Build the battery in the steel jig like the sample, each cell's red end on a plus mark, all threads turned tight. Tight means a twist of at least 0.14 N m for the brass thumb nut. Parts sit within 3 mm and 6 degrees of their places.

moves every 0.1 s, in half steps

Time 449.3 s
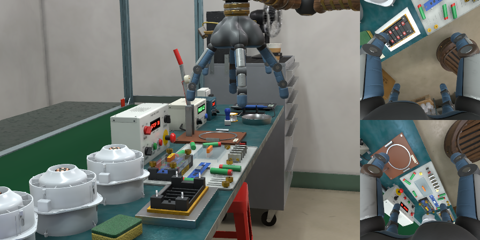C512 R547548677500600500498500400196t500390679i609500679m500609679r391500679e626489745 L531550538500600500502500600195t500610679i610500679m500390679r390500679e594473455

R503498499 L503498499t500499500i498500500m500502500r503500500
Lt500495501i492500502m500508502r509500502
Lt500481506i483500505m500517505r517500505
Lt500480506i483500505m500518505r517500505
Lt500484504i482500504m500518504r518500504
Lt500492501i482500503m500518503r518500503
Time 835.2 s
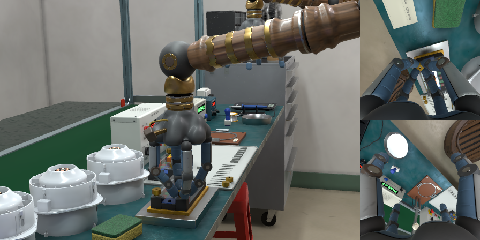C512 R572548744500600500468500405196t500390679i609500679m500609679r391500679e668489785 L497598508500600500402500481014t500518679i517499678m499484679r483501679e591505469

L503496499500506500500
L503496499500538500500
L503496499500572500500e493490503
L503496499500560500500
L502496501500526500500t499491495m509514492r514491492
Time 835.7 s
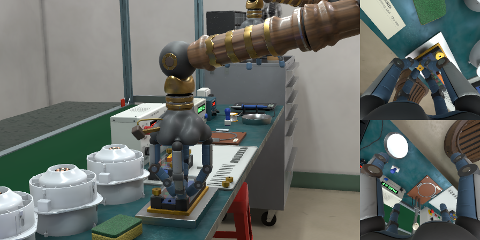C512 R573548744500600500468500405196t500390679i609500679m500609679r391500679e668489785 L497598508500600500401500517015t500518679i518501678m497483679r483502679e591504469

hold
Lt499491496i488499494r512496493
Lt499492496i490498495m507512493r509501495
L501496498500498500500t500497498i496499498m503505497r504500498
L501496498500492500500t500500499i500501500m500499500r499500500
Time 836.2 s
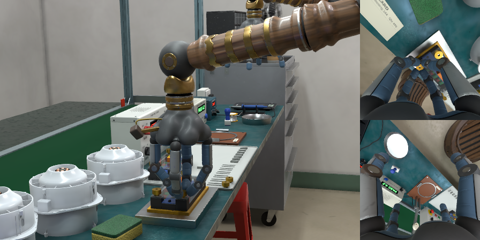C512 R573548744500600500468500405196t500390679i609500679m500609679r391500679e668489785 L497598509500600500402500518016t500518679i518505678m497483679r484495678e591504469

L503496499500462500500t500501500i501501500r499500500
L503498499499428502500t500502500i502500500m501499500r499500500e501536506
L503498499499412502500t500502500i503500500m501498500r499500500
L502498501500408500500t500504500i505499500m500495500r496502499
L502498501500406500500t500504500i505497500m501494500r493504499
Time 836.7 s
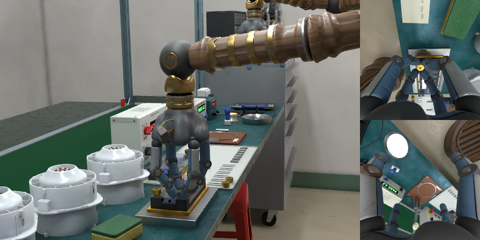C512 R573548744500600500468500405196t500390679i609500679m500609679r391500679e668489785 L497598508500600500415500447024t500523679i521506678m498479679r480495678e593510469

L502500501500406500500i504496501r494506500
L502498501500408500500i502496501r496504501e498516506
L502498501500408500500i501497501m501499500r499502501
L503498499500408500500e496516507
L502498501500408500500
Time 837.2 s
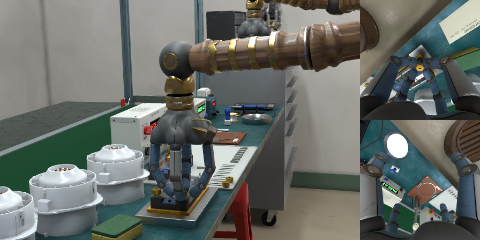C512 R573548744500600500468500405196t500390679i609500679m500609679r391500679e668489785 L497598508500600500480500402029t500524679i525501679m499475679r475500679e594515470

L502496501500408500500
L503498502500408500500e497518508
L502498501500408500500
L502498501500432500500
L502498501498470499500
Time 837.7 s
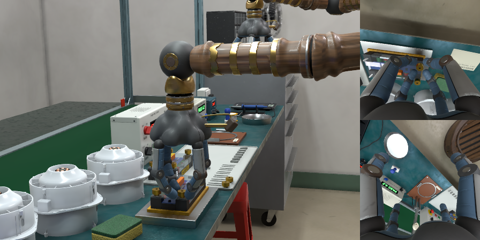C512 R573548744500600500468500405196t500390679i609500679m500609679r391500679e668489785 L497598508500600500558500419029t500525679i525500679m500475679r475500679e595521471

hold
hold
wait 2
Lt500496500i496500500m500503500r504500500
L503498502500502500500t500495500i494500500m500505500r505500500
L503498502500506500500t500495500r505500500
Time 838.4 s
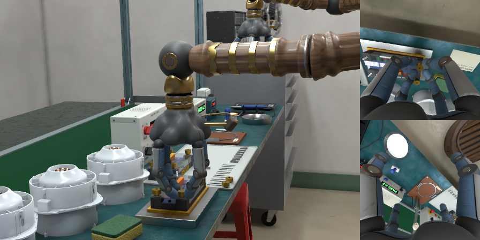C512 R573548744500600500468500405196t500390679i609500679m500609679r391500679e668489785 L497598508500600500560500420026t500523679i523500679m500477679r477500679e594521472

L502498501500510500500t500495500i494500500m500505500r506500500
L503498499502520501500t500495500i494500500m500505500r506500500
L502498501501532503500t500499500i494500500m500506500r501500500e497488498
L502498501499548502500t500497498i495500497m501505497r505500497
L502500501500556500500t500493496i490500494m501509494r510500494
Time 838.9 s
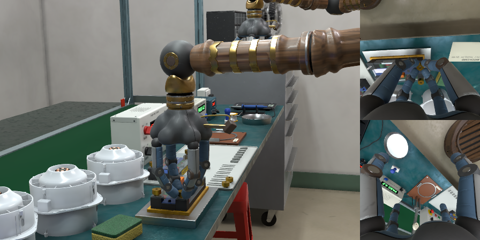C512 R573548744500600500468500405196t500390679i609500679m500609679r391500679e668489785 L497598508500600500542500409017t500519680i518500681m499482680r481500680e594519471

L502500501500536500500t500490494i486500490m501513491r515500491
L502496501500512500500i486502492m501512493
Lt500494497i491503495m502507496r509498495
Lt500493497i490503495m502509496r510497495
L503496499t500492496i488504493m502510494r512497494
Lt500491495i487504492m503512493r513497493
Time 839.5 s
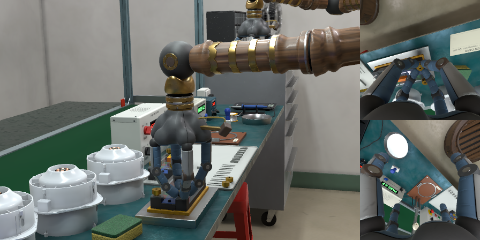C512 R572548744500600500468500405196t500390679i609500679m500609679r391500679e668489785 L497598508500600500521500402015t500517679i516499679m499483678r482501679e594518471

L502496501500522500500
L502496501500560500500e490484501
L502496501500568500500i488505493
L503496499500538500500i488507493m505512494r513494493
Li488509493m508512494r513492493
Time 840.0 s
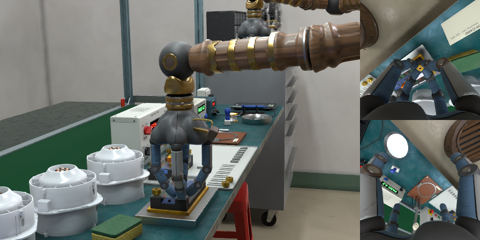C512 R572548744500600500468500405196t500390679i609500679m500609679r391500679e668489785 L497598508500600500483500401015t500517679i516496678m495483678r482503679e593516470

hold
Li488511493m509512493r513491493
L503496502500520500500
L503496502500558500500m510512493r513490493e492486502
L502496501500572500500
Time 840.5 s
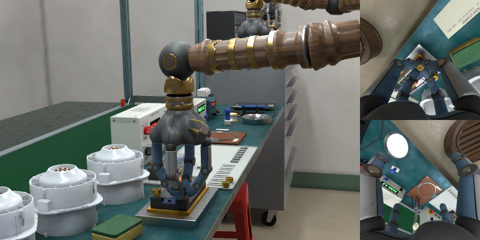C512 R572548744500600500468500405196t500390679i609500679m500609679r391500679e668489785 L497598509500600500464500407015t500518679i517497679m497483678r483501679e593514470

L503496499499542502500
L503496499500512500500t499491495i487504493m503511494r512497493
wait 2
Lt500494497i492502496m502506497r508498496
Lt500499499i499500499m500501499r501500499
Lt500501500i501500500m500499500r499500500
Lt500502500i502501500m501499500r499500500
Lt500502500i502501500m501499500r499499500
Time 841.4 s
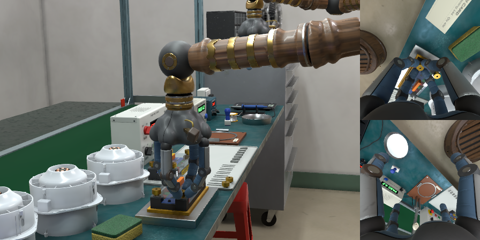C512 R573548744500600500468500405196t500390679i609500679m500609679r391500679e668489785 L496598508500600500447500415018t500519679i518502679m500481678r480498679e593513470

L503498502t500503500i503501500m501498500r498499500
Lt500506500i507499500m500493500r494500500
Lr494501500
Li505498500m499496500r496502500
hold
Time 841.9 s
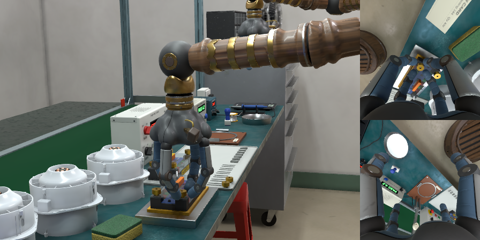C512 R572548744500600500468500405196t500390679i609500679m500609679r391500679e668489785 L497598508500600500447500415031t500525679i525501679m500475678r475499679e593513470

Lt500501500
Lm500499501
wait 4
L502498501
hold
hold
L502498501
L502496501
L502486501
L505474503
L515462521499494502500
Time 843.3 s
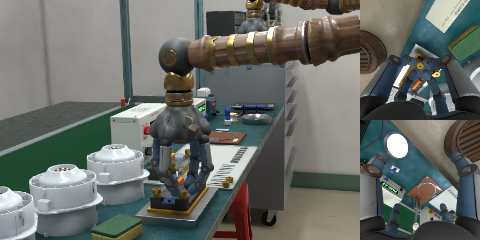C512 R572548744500600500468500405196t500390679i609500679m500609679r391500679e668489785 L497595509500600500447500415033t500526679i526500679m500474679r474499679e593512470

L528460546499488502500e500484496
L537474568500482500500e497494501
L545490583501476498500e494508506
L549498588501476498500e492516509
L550498586501476498500e491518511
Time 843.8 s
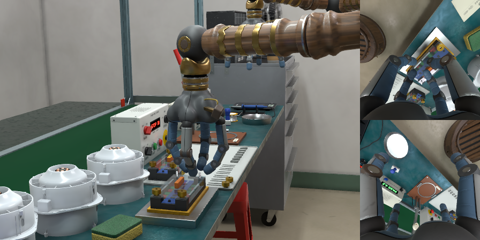C512 R573548744500600500468500405196t500390679i609500679m500609679r391500679e668489785 L507590528500600500464499407033t500526679i526500679m500474679r474499679e594512469

L548498585501476498500e486518515
L550500586501476498500e481520519
L550500586500476500500e479522522
L548498585500476500500e477526526
L547500587501476498500e473524528
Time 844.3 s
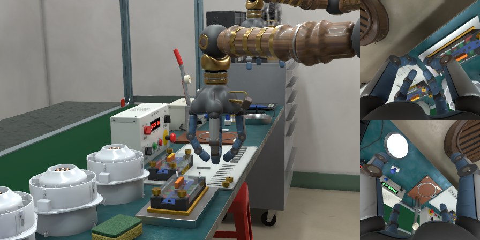C512 R573548744500600500468500405196t500390679i609500679m500609679r391500679e668489785 L519590549499600499485499401033t500526679i526500679m500474679r474499679e590518474

L548506582501476498500e471526531
L541526571501478498500e478534531
L531544553503480499500
L518546528502486501500
L510540511500492500500
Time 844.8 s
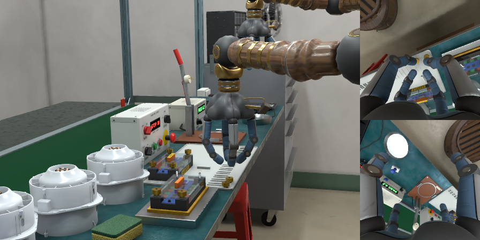C512 R573548744500600500468500405196t500390679i609500679m500609679r391500679e668489785 L529598568500600500507500400033t500526679i526500679m500474679r474499679e586527480

L503522502
L500508500500498500500
hold
hold
L503498499
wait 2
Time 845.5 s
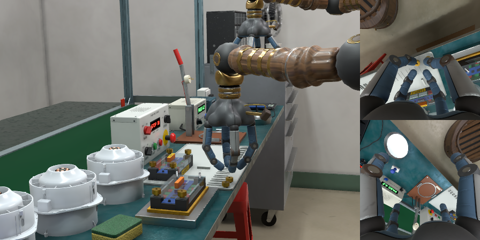C512 R573548744500600500468500405196t500390679i609500679m500609679r391500679e668489785 L529602569500600500509500400033t500526679i526500679m500474679r474499679e586529481

hold
Lt500511498i493500500m500507500r507501500
Lm500515492
Lt500513499i493500500m500515492r507500500
Lt500518502i493500500m500515492r507500500
Lt500519502i493500500m500514491r507500500
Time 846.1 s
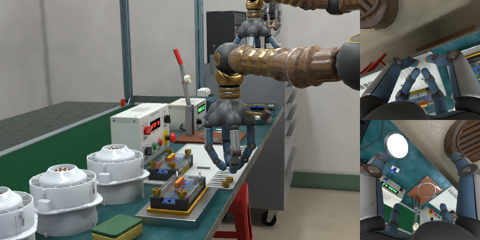C512 R573548744500600500468500405196t500390679i609500679m500609679r391500679e668489785 L529602569500600500509500400033t500542678i518500679m500489672r482500679e586529481

Lt500518501i493500499m500514490r507500499
Lt500510500i493500499m500513490r506500499
Li496500500m500513489
Lm500512489
Lm500511488
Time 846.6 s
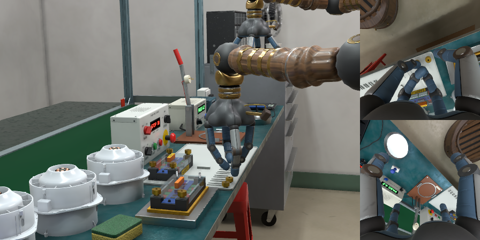C512 R573548744500600500468500405196t500390679i609500679m500609679r391500679e668489785 L529602569500600500509500400030t500560679i511500679m500510656r490500679e586529481

Lm500511488
Lm500510487
Lm500509487
Lm500507488
Lm500505490
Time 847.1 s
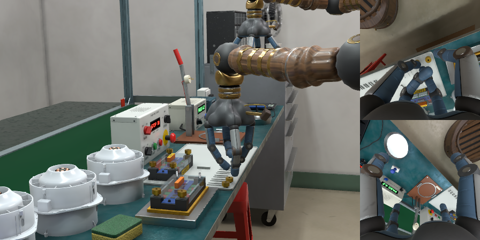C512 R573548744500600500468500405196t500390679i609500679m500609679r391500679e668489785 L529602569500600500509500400017t500560679i510500679m500523639r490500679e586529481

Lm500503492
Lm500501493
Lm500501494
Lm500500494
Lm500500494
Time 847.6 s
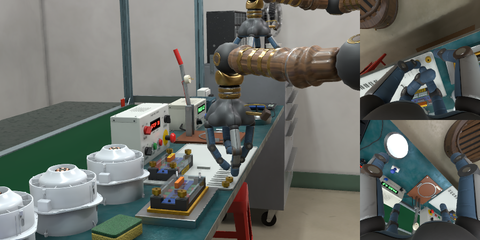C512 R573548744500600500468500405196t500390679i609500679m500609679r391500679e668489785 L529602569500600500509500400013t500560679i510500679m500527626r490500679e586529481

Lm500500495
Lm500500495
Lt500493500m500499495
Lt500493505m500499495
Lt500489504m500499495
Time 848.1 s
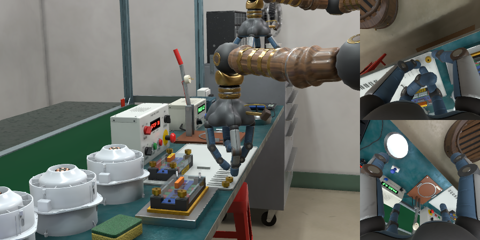C512 R573548744500600500468500405196t500390679i609500679m500609679r391500679e668489785 L529602569500600500509500400008t500554682i510500679m500526617r490500679e586529481

Lt500487502m500499496
Lt500482498
Lt500481497
Lt500481496
Lt500481495
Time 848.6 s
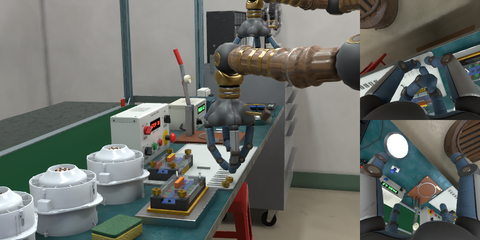C512 R573548744500600500468500405196t500390679i609500679m500609679r391500679e668489785 L529602569500600500509500400000t500526679i510500679m500526613r490500679e586529481

Lt500481494
Lt500481493
Lt500482491
Lt500480488
Lt500477485
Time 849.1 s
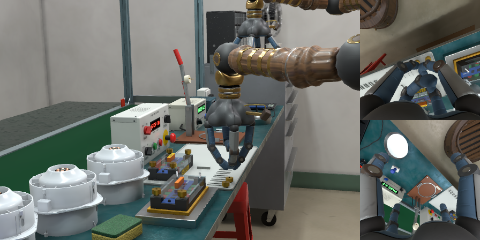C512 R573548744500600500468500405196t500390679i609500679m500609679r391500679e668489785 L529602569500600500509500400000t500507673i511497679m500526613r490496679e586529481

Lt500478485
Lt500482487
Lt500485489i498506499
hold
Lt500486490
hold
hold
Lt500487491
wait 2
Lt500488491
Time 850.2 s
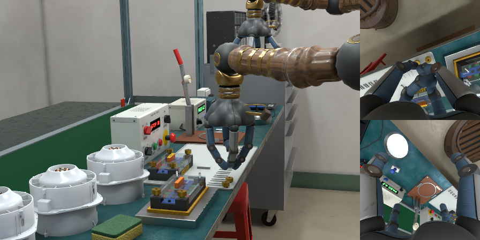C512 R573548744500600500468500405196t500390679i609500679m500609679r391500679e668489785 L529602569500600500509500400000t500499673i513494680m500525613r488493680e586529481

L501502498
L501506498t500488490
L503506499
L503504499t500488490
Lt500488490
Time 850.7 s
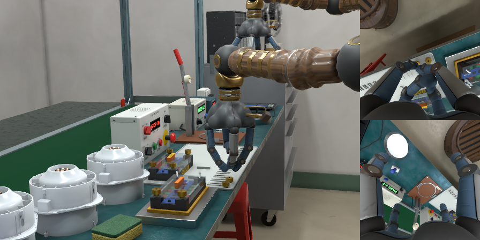C512 R573548744500600500468500405196t500390679i609500679m500609679r391500679e668489785 L529603569500600500509500400000t500497671i514495680m500525613r486494680e586530481

Lt500489490
Lt500493493
hold
L502500501t500495495
L500510500t500496495
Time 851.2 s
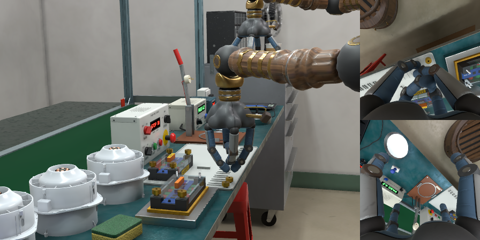C512 R573548744500600500468500405196t500390679i609500679m500609679r391500679e668489785 L529603569500600500509500400000t500488661i510500679m500523613r490500679e586530481

L500520500
L500522500t500497496
L503520499t500496495
L503514499t500496495
L501508498t500496495
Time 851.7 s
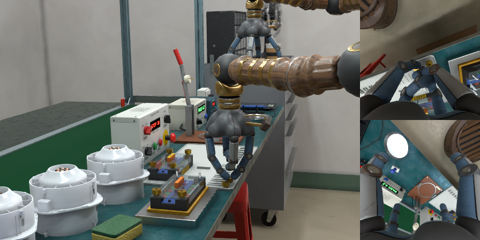C512 R573548744500600500468500405196t500390679i609500679m500609679r391500679e668489785 L529608569500600500509500400000t500485657i510500679m500524613r490500679e587532482

hold
hold
L502498501
Lt500498499
hold
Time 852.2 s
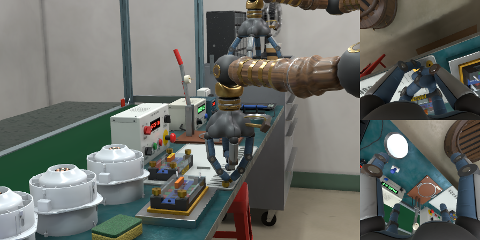C512 R573548744500600500468500405196t500390679i609500679m500609679r391500679e668489785 L529609569500600500509500400000t500484655i510500679m500524612r490500679e587533482

L501498506t500499500
L500498512t500499500
L499498516t500498499
L501500517t500496495
L501496513
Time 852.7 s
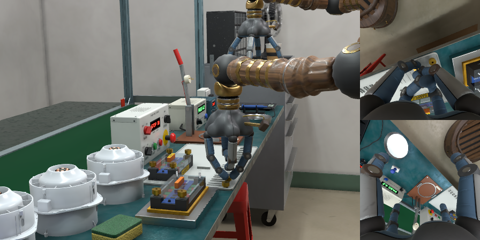C512 R573548744500600500468500405196t500390679i609500679m500609679r391500679e668489785 L529609572500600500509499400000t500486657i510500679m500524613r490500679e585533485

L501492506
L502484501t500497496
L501474498e492484497
L501474498e490482496
L503480499
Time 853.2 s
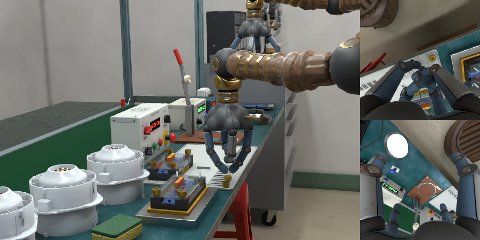C512 R573548744500600500468500405196t500390679i609500679m500609679r391500679e668489785 L529605573500600500509500400000t500484653i510500679m500524612r490500679e584530484

L503488499t500498499
hold
Lt500498500
hold
Lt500499500
Lt500499500
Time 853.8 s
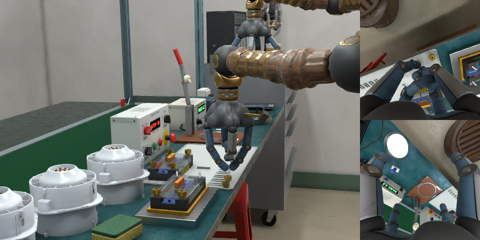C512 R573548744500600500468500405196t500390679i609500679m500609679r391500679e668489785 L529603573500600500509500400000t500485656i510500679m500524613r490500679e584530484

Lt500498499
L501500498t500496495
hold
hold
L501500503502474501500
L501502506502446501500
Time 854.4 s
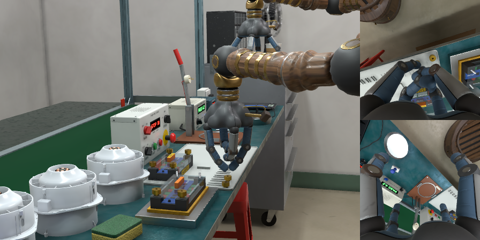C512 R573548744500600500468500405196t500390679i609500679m500609679r391500679e668489785 L529604573500600500523500403000t500484654i510500679m500524613r490500679e584531484

L502502504500436500500
L502502504500434500500
L500502504500434500500e505532518
L501504506500436500500t500498499
L501504506500446500500
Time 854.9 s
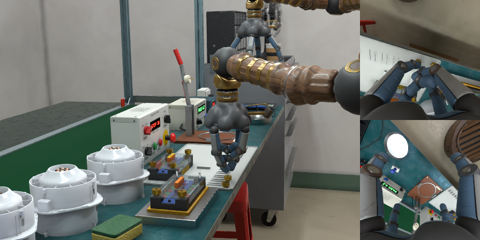C512 R573548744500600500468500405196t500390679i609500679m500609679r391500679e668489785 L529605575500600500576500435000t500484654i510500679m500524612r490500679e587542488

L501504506500458500500t500499500
L501504506500476500500t500499500
L501502503t500499500
L502500501t500498499
Lt500496495
hold
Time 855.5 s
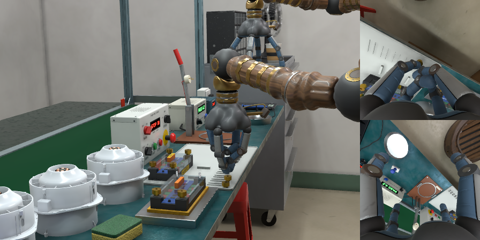C512 R573548744500600500468500405196t500390679i609500679m500609679r391500679e668489785 L529606576500600500585500447000t500485655i510500679m500524613r490500679e588546490

hold
Lt500497496i507500501r493500501
hold
Lt500498498i507500501r493500501
Li507500501r493500501
Lt500498499i507500500r493500500
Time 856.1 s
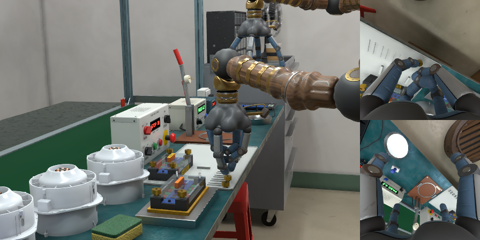C512 R573548744500600500468500405196t500390679i609500679m500609679r391500679e668489785 L529606576500600500585500447000t500484653i518500680m500524612r482500680e588546490

Lt500498499i507500500r493500500
Lt500498500
Li503500500r497500500
Lt500499500r499500499
Lt500499500i501500499
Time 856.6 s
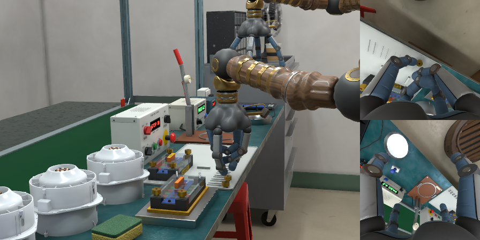C512 R573548744500600500468500405196t500390679i609500679m500609679r391500679e668489785 L529606576500600500585500447000t500485656i524500679m500524612r476500679e588546490

Lt500498499
Lt500496495
L500500500t500499498m500502500
L502508501t500499498
L502518501t500498498
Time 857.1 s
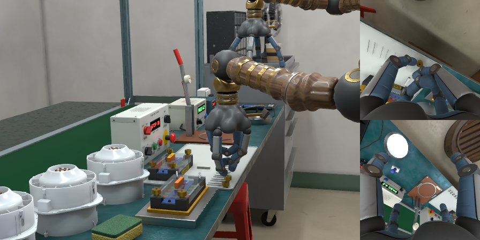C512 R573548744500600500468500405196t500390679i609500679m500609679r391500679e668489785 L529607576500600500585500447000t500486656i525500679m500524613r476500679e588546491

L502520501
L502518501t500497497
L500512500
L500506500t500497497
L503502499t500497497
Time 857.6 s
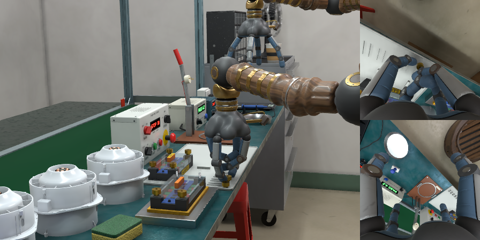C512 R573548744500600500468500405196t500390679i609500679m500609679r391500679e668489785 L528611576500600500584500447000t500484654i525500679m500524612r476500679e589548491

L503500499e494494501
hold
hold
Lt500498499i497500500m500501501r503500500
Lt500498498
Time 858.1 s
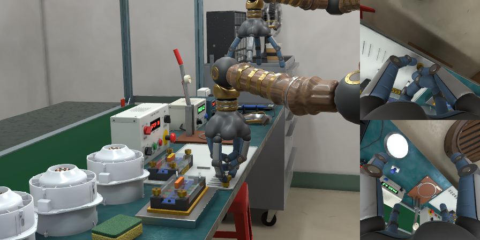C512 R573548744500600500468500405196t500390679i609500679m500609679r391500679e668489785 L528611576500600500585500447000t500485654i524500679m500524612r477500679e589547491

Lt500498498
Lt500498498i497500500m500502500r503500500
Lt500498498i497500500r503500500
Li497500500r503500500
Lt500498498i497500500r503500500
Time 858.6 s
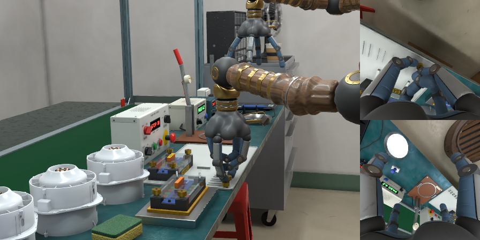C512 R573548744500600500468500405196t500390679i609500679m500609679r391500679e668489785 L528611576500600500585500447000t500484653i520500679m500524612r481500679e589547491

Lt500498498i497500500r503500500
Lt500498498i497500500r503500500
Lt500498497r503500500
Li497500500
Lr503500500
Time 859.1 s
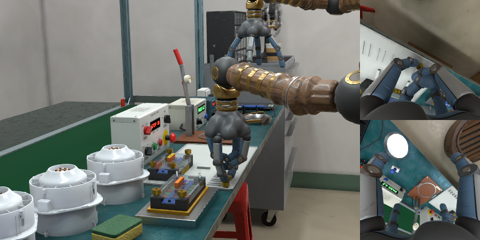C512 R573548744500600500468500405196t500390679i609500679m500609679r391500679e668489785 L528611576500600500585500447000t500484652i519500680m500525612r482500680e589547491

Lm500501501
L501492498t500498499i497500499r504500499
L501480498499498502500t500498500i496500499r506500498
L501468498499486502500
L501460498500472500500e489492502
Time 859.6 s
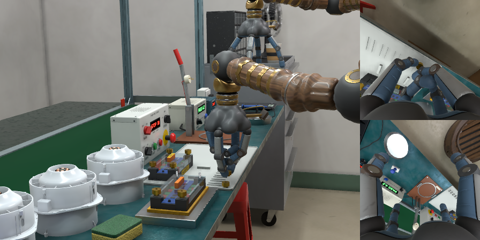C512 R573548744500600500468500405196t500390679i609500679m500609679r391500679e668489785 L528606576500600500588500453000t500485654i519500681m500524612r483500681e589546491

L499458494501454498500e483472494
L495460492500444500500e484474495
L495470492500452500500e487476494
L497480493500468500500e485470490
L500488496500484500500e490478494
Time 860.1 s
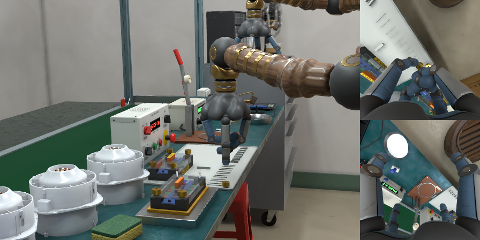C512 R573548744500600500468500405196t500390679i609500679m500609679r391500679e668489785 L527598574500600500600500490000t500484654i519500681m500524612r483500681e585539488

Le496494500
hold
L501500498
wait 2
L499488494500482500500
L493478489500462500500e492482495
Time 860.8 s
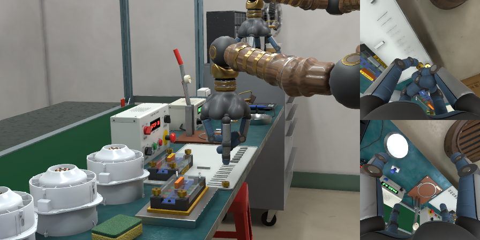C512 R573548744500600500468500405196t500390679i609500679m500609679r391500679e668489785 L527597574500600500600500498000t500484654i519500681m500524612r483500681e585539488

L488474481500446500500e491470487
L485474472500434500500e498478489
L481478467500428500500e498472485
L479482466500428500500e499478487
L476488463500428500500e508504495
